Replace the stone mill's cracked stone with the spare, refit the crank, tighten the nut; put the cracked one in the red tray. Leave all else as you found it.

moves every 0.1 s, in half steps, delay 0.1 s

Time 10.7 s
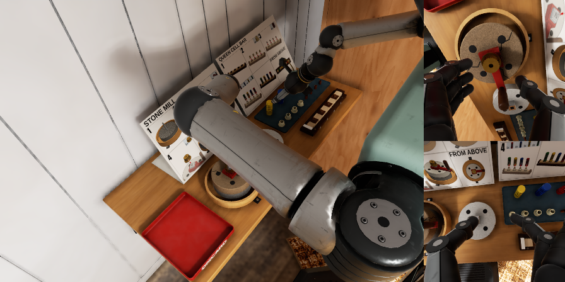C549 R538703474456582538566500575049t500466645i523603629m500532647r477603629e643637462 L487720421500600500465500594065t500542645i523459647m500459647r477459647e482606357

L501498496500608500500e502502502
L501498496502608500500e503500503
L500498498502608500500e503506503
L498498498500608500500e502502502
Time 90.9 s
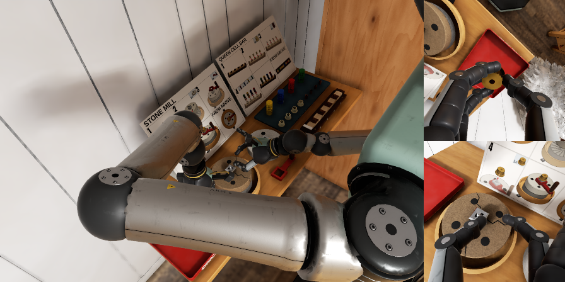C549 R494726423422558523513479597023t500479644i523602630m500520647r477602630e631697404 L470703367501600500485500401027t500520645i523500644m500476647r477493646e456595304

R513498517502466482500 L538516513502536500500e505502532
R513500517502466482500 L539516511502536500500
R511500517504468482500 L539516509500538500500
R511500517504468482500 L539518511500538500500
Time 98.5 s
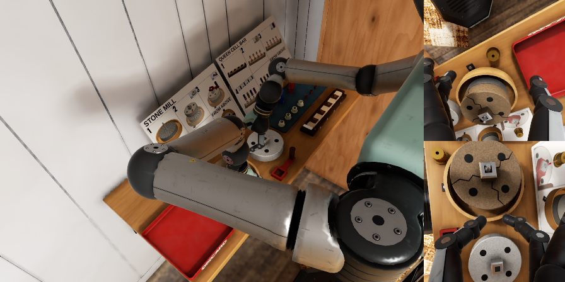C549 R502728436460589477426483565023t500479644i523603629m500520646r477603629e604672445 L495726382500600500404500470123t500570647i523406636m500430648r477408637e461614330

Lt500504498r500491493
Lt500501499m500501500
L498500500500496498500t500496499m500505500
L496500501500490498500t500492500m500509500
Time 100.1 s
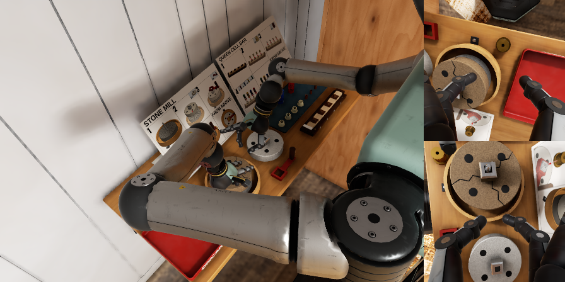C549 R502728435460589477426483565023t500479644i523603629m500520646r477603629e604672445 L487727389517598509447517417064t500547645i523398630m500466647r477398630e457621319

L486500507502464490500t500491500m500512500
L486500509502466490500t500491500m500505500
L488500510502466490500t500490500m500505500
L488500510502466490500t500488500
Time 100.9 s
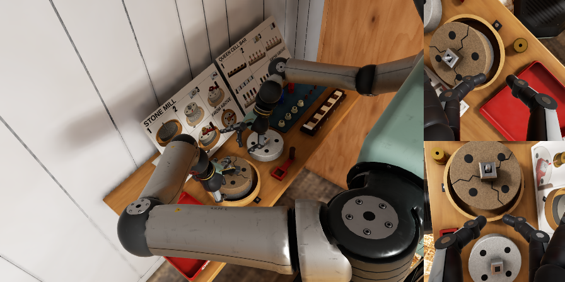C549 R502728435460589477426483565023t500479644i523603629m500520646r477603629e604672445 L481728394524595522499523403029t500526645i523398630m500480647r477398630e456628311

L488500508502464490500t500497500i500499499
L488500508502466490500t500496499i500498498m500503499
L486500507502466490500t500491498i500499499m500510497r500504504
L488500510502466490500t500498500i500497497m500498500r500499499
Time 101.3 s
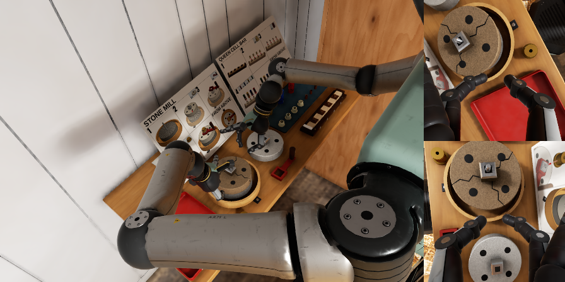C549 R502728435460589477426483565023t500479644i523603629m500520646r477603629e604672445 L477728396524593530527523407023t500523645i523401632m500483646r477398630e456630306

L488500510502466490500r500499499
L488500508502466492500m500493502
L488500508502466492500i500497498
L490500508502466490500
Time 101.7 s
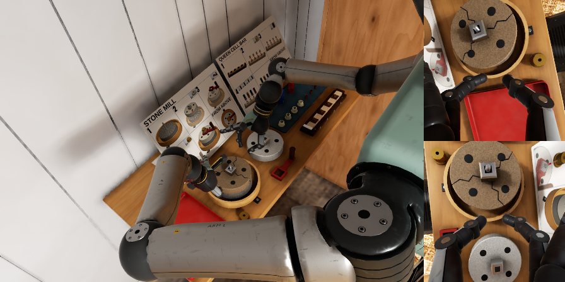C549 R502728435460589477426483565023t500479644i523603629m500520646r477603629e604672445 L474728398521591537552521417023t500521645i523401633m500481646r477398629e456634303

L490500508502468490500i500496496e502508492
L490500506502472492500
L492498507501480496500i500498498
L497498503501488496500
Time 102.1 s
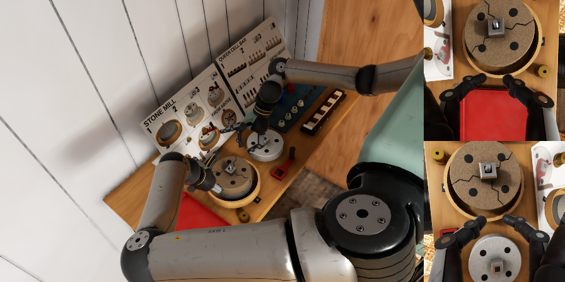C549 R502728435460589477426483565023t500479644i523603629m500520646r477603629e604672445 L472729400518589542571518432024t500522645i523398630m500480647r477397629e457636300

L500498502502494498500
hold
hold
R501512496e497492505 L506512499
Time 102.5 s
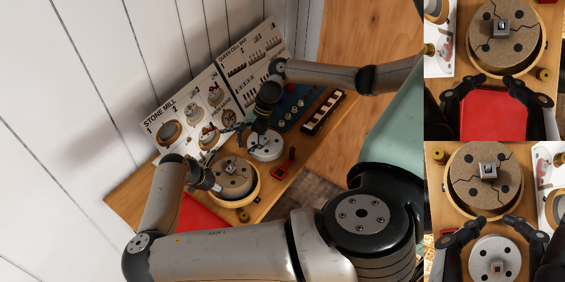C549 R502728435460589477426483565023t500479644i523603629m500520646r477603629e604672445 L471728401517588544574518435024t500522645i523397629m500480647r477397629e457637299

R501528496e500492508 L508528502
R501546496e500502498 L510546502498500500500
R499556494 L509556504
R499550494 L507550504
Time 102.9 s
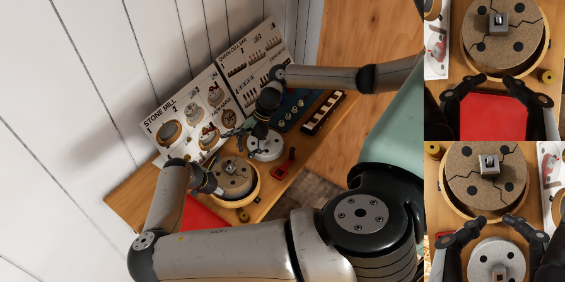C549 R502736435460589477426484565023t500479644i523603629m500520646r477603629e605672446 L472736402518589543574517435024t500522645i523397629m500480647r477397629e458640301

R499534494 L506534501
R497514493 L506516501
R496504491502500500500 L507504506
R494500490 L508500508
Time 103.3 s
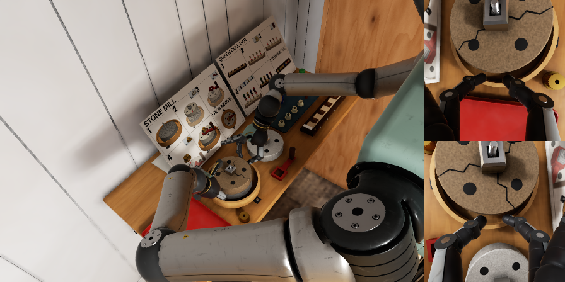C549 R501742434460589477426483565023t500479644i523603629m500520646r477603629e604674443 L473743403518589543574517435024t500522645i523397629m500480647r477397629e460645304

R494500490 L510500508
R490500488t500499501 L510500508
R489502485 L512500511
hold
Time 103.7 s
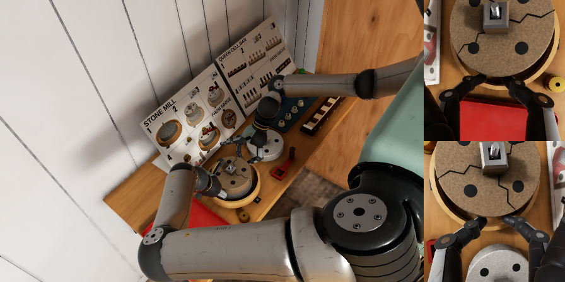C549 R500743433460589478426483565022t500479644i523603629m500520646r477603629e603674443 L474743404517589542574517435024t500522645i523397629m500480646r477397629e460645305

hold
R487500487t500497502
L512500511502500498500
hold
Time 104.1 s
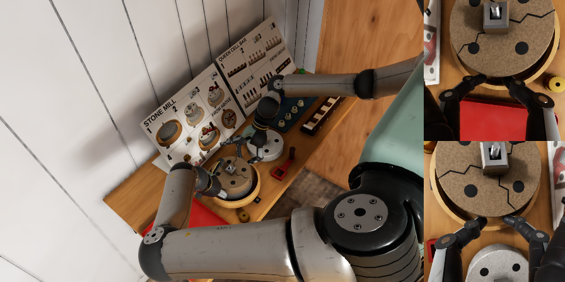C549 R500743433461589478425483564022t500479644i523603629m500520646r477603629e603674443 L474743404517589542574517435024t500522645i523397629m500480646r477397629e460645306

Rt500497502 Lm500499501
R487500483 L513500513
R486500480 L517498516
R484500480 L519498516
R482498478 L520496519
R480496477t500496502 L520494519t500500501
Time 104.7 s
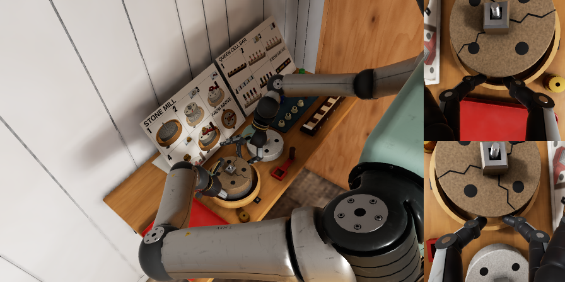C549 R500742433461590478425483564023t500479645i523603629m500520646r477603629e602674443 L474743404516589542574517435024t500522645i523397629m500480646r477397629e460645306

R480494477 L520492519
R482490478 L520488519
R483488476 L520486519
R483484476 L520482519m500499501
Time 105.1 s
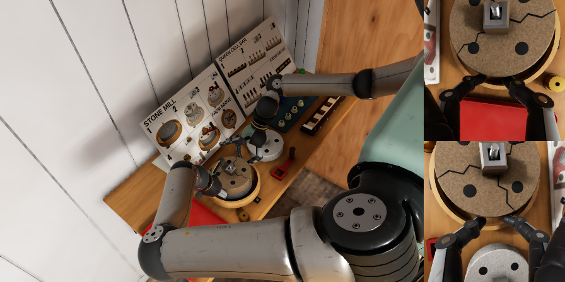C549 R500742433462590479425483564024t500478645i523603629m500520646r477603629e602674443 L474743404516590541574517435024t500522645i523397629m500480647r477397629e460645306

R485480476 L522476519
R484476478t500499500 L522472519
R484476478 L522472519m500501499
R484478478t500502499
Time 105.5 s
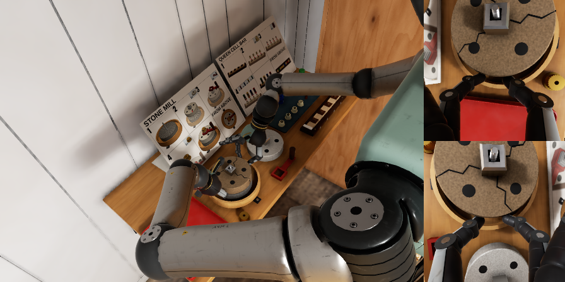C549 R500741433462590479425483564027t500475646i523603629m500520646r477603629e602674443 L474742404516590541573517434026t500522645i523397629m500479647r477397629e460644306

Rt500503499 Lt500499500
Rt500504498 Lt500498499
Rt500505498
Rt500503498m500502500 Lt500499499m500499500
R484492480t500499499m500506500 L518488518t500503499m500495500
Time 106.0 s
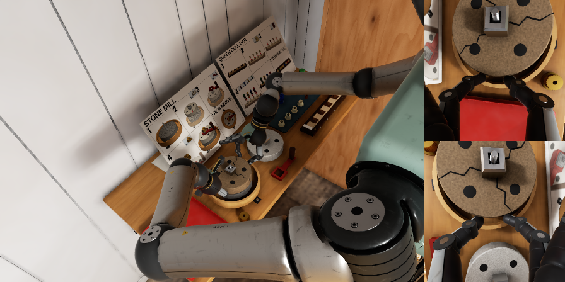C549 R500740433462590479425483564029t500475645i523603629m500521647r477603629e603673444 L474741404515590541574517434026t500523646i523397629m500479647r477397629e460644306

R487496483t500495499m500510500 L517494516t500507499m500491500
R490498488t500490499m500515500 L512498511t500512499m500485500e500498508
R495498493t500484499m500515500 L509498504t500517499m500486500e500498502
R504498501t500481499m500513500 L501498496t500521499m500488500
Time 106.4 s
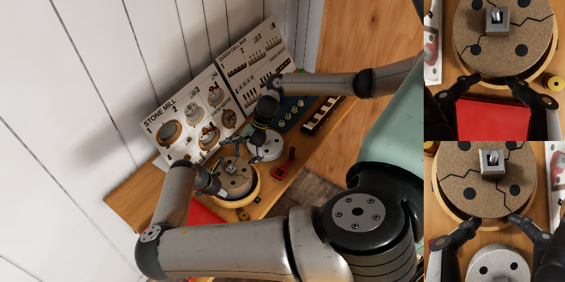C549 R500741432461589478425483564044t500470644i523603629m500531646r477603629e603674443 L474741404516589542573518434041t500528644i523397629m500470647r477397629e460643306

R512500509498502502500t500479499m500511500 L495500487t500523499m500490500
R510502508491500502500t500485500m500510500 L492502488504500493500t500517500m500490500
R503504503487498503500t500490501m500510500 L498504498505500487500t500510501m500489500
R500506500485498503500t500493501m500511500 L498504500505500485500t500507501m500488500
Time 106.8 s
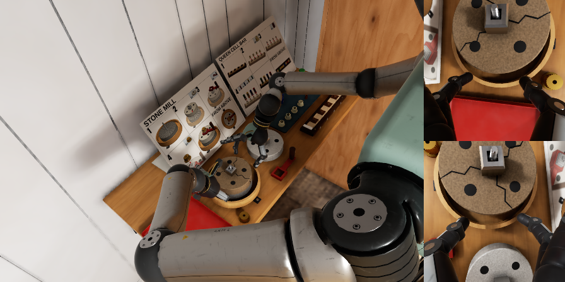C549 R501741433459587474425485565077t500450644i523603629m500545647r477603629e604674444 L474742402520587544574516435076t500550644i523397629m500457647r477397629e460644304

R500504500485500503500t500494501m500509500 L500504500505502485500t500506501m500489500
R500504500485500503500 L502504498505502485500
R500504498485498505500m500503500 L502502500505502487500
R500502498485498505500 L500502500505502487500
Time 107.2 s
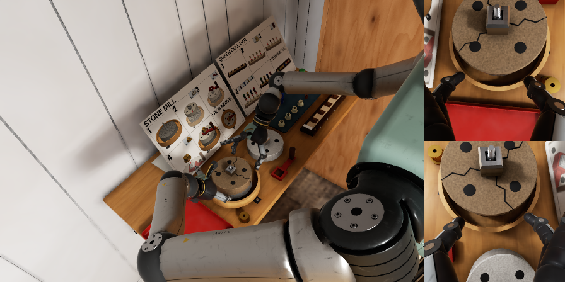C549 R500743433458583464425491566093t500443645i523603629m500554647r477603629e603674443 L474743403531583547575509435093t500557645i523397629m500446647r477397629e460646303

R502502498485498503500 L502504500505502487500
R500502498 L504502501502500490500
R498500498
R499498496 L502498500
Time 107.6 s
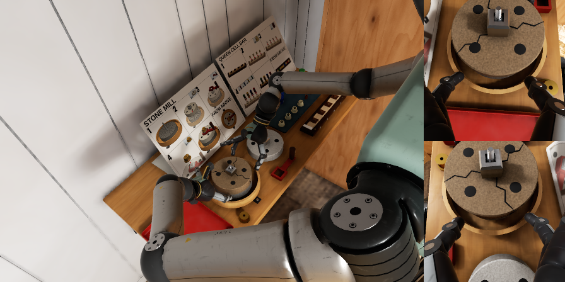C549 R500743433457579456424495565094t500443645i523603629m500555647r477603629e601674443 L474744404538579549575505434095t500557645i523397629m500445647r477397629e461648304

L504498501
R501498496
R499498496 L504498501
R499498494 L504498501
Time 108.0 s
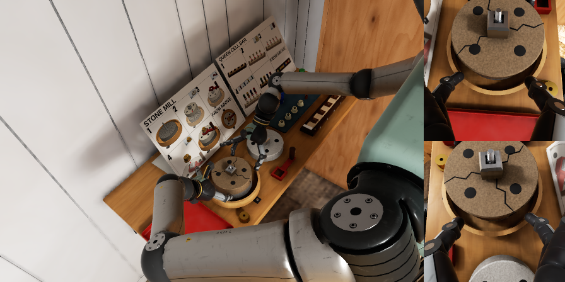C549 R500743433457579456424495565094t500443645i523603629m500555647r477603629e601674443 L474744404537579549575505434095t500557645i523397629m500445647r477397629e461648304

R499498496 L504498501
R499498496 L503498503
R499498496 L505498503
R499498496
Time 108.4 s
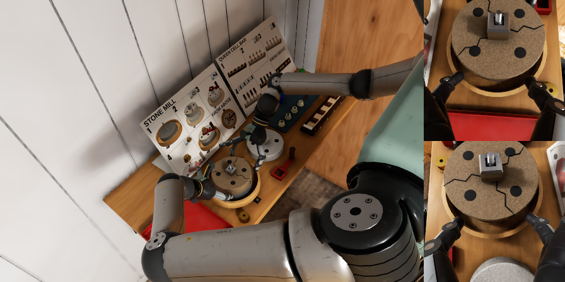C549 R499743432457579456424495565094t500443645i523603629m500555647r477603629e601674443 L475744405537579549575505434095t500557645i523397629m500445647r477397629e462648305

R499498494 L506498501
R497498493 L507498504
R496498491 L509498506
R494496490 L510496508
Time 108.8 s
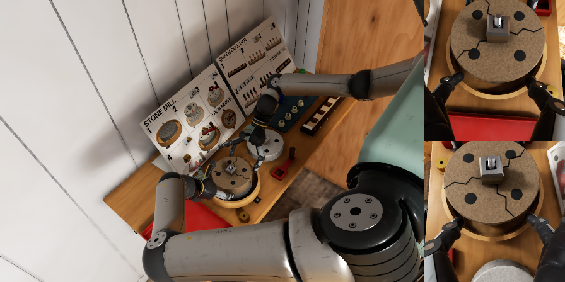C549 R498743431457579456424495565094t500443645i523603629m500555647r477603629e600674442 L476744406537579549575505434095t500557645i523397629m500445647r477397629e462648305

R492496488 L512496511
R491496486 L512494511
R491494486 L512492511
R489492483 L515490514t500499500
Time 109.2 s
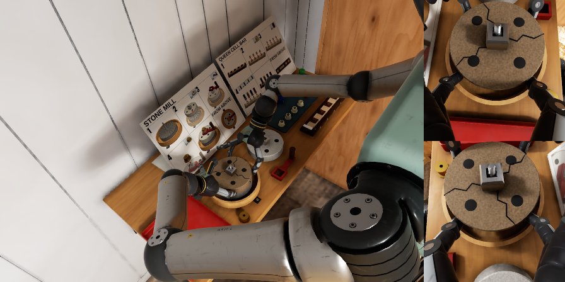C549 R497743429457579457425495566097t500441645i523603629m500557646r477603629e599674442 L477743407537579548575505434098t500558645i523397629m500443646r477397629e462649307

R488492481t500502500 L517490514
R488492481 L517490514t500496501
R490490481t500505501m500493501 L517490516t500495501m500505501
R489490483m500494502 L517488516
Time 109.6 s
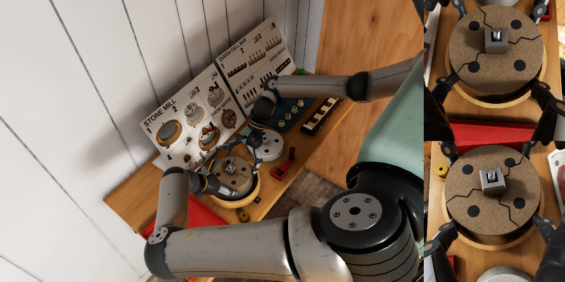C549 R496743428458580457425496566105t500439644i523603629m500562645r477603629e598675441 L478743409537580548575505434105t500562644i523397629m500439646r477397629e462649307

R489490483t500510501i500499501m500486502r500498502 Lt500490501i500502502m500511502r500502502
R489488483t500516502i500496504m500477503r500494505 L515486516t500485501i500505505m500519502r500506505
R489486485t500524501i500493506m500465501 L515484516t500480502i500506505m500527502
R487482485t500530500i500492506m500455498r500494505 L515480516i500506505r500506505
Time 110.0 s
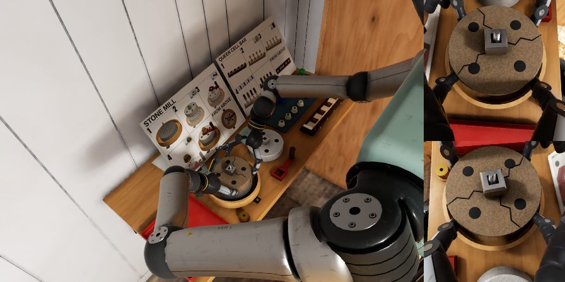C549 R496742428458580457425496566106t500439644i523601631m500563645r477600632e598675441 L479743409536580547575505434105t500562644i523400631m500439646r477400632e462649308

R487478485t500531500i500494505m500453498r500494505 L515476516i500506505r500506505
R487472483i500494505r500494505 L515472516i500506505m500526501r500506505
R487470483t500530500i500493504m500456498r500493505 L517468516i500507505r500507505
R487470483t500529500i500494504m500459499 L517468516e497488512
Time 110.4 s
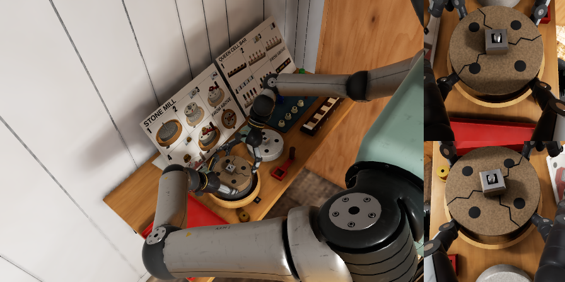C549 R496740428458580458425496566103t500440645i523593637m500561646r477593637e598674442 L478741409536580547576504435104t500562644i523407637m500440646r477407637e462648307

R487472483t500527500i500495503m500461499 L515470516
R487476483t500526500i500493504m500463499r500497502 L515476516i500503502r500504502
Rt500524500i500494503m500465500r500496502 Li500504502r500504502
Rm500466500 Lr500505503
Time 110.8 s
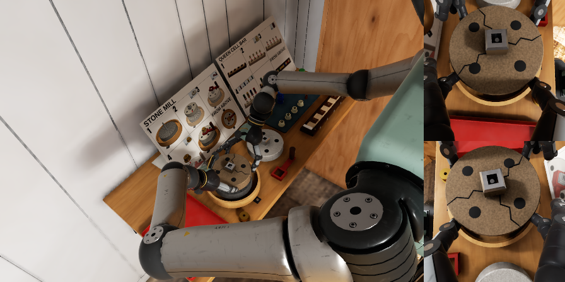C549 R496738428458580458425496566103t500440645i523585642m500561646r477588640e598674442 L478738409536580547576504435104t500562644i523412640m500440646r477413641e461646307

Rt500523501i500496502m500467501 Lr500505503
R487486483t500522501i500496502m500468501r500496502 L516484518i500504502r500505502
R487482483i500496502r500496502 L516478518
R487474483t500524501m500464500r500496502 L517472516i500504502
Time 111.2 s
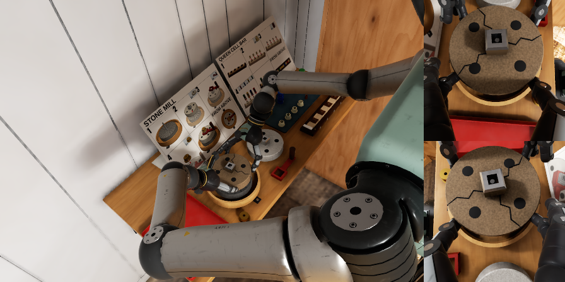C549 R496738428458580458425496566104t500440644i523580644m500562646r477584642e598674442 L478738409536580547576504435104t500562644i523416643m500440646r477419644e461646307

R485466482497498505500t500529500m500457498r500497502e488490508 L515464516i500503502r500503501
R485460482t500531499i500499500m500454497r500497501e489484512 L517460516
R485456482t500532499e489482512 L517456516
R485458482i500499500m500454497r500499500e487484511 L517456516i500500499
